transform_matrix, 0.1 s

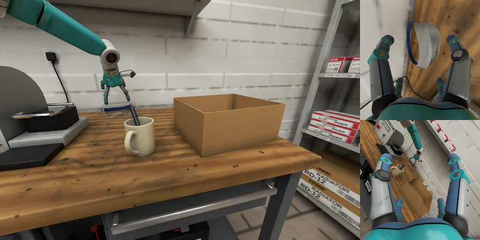R 322 -85 355, 24 97 -7, 97 -24 6, 126, tips 0 -73 123, 72 0 123, 0 72 123, -72 0 123. L 579 676 127, 37 50 -79, 34 -86 -38, 126, tips 0 70 123, 69 0 123, 0 -69 123, -69 0 123. Camera 156 48 227, 81 49 -33, 52 -86 0
right matrix: -0.041 0.970 0.241 0.322 0.083 -0.237 0.968 -0.085 0.996 0.059 -0.070 0.355; gripper: 0.126; thumb: 0.000 -0.073 0.123; index: 0.072 0.000 0.123; middle: 0.000 0.072 0.123; ring: -0.072 0.000 0.123
left matrix: 0.868 0.336 0.365 0.579 0.124 -0.860 0.495 0.676 0.481 -0.385 -0.788 0.127; gripper: 0.126; thumb: 0.000 0.070 0.123; index: 0.069 0.000 0.123; middle: 0.000 -0.069 0.123; ring: -0.069 0.000 0.123

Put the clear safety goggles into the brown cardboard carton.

right matrix: -0.042 0.970 0.241 0.322 0.082 -0.237 0.968 -0.085 0.996 0.060 -0.070 0.355
left matrix: 0.869 0.328 0.369 0.582 0.117 -0.863 0.492 0.681 0.480 -0.385 -0.788 0.119; index: 0.070 0.000 0.124; middle: 0.000 -0.070 0.124; ring: -0.070 0.000 0.124
